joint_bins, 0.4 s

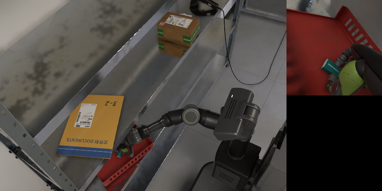R joints 107 -10 46 54 -72 -35 51, 612 162 4, -3 9 -100, 97 26 0, 10, tips 19 32 98, 21 66 98, 7 51 61, -12 47 56, -25 44 52. Torso joints 357. Camera 9 572 1363, 41 -47 -78, -83 -55 -11

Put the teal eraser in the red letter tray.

127 128 128 127 128 128 127 21 127 127 129 128 130 129 128 128 128 128 128 128 128 128 128 128
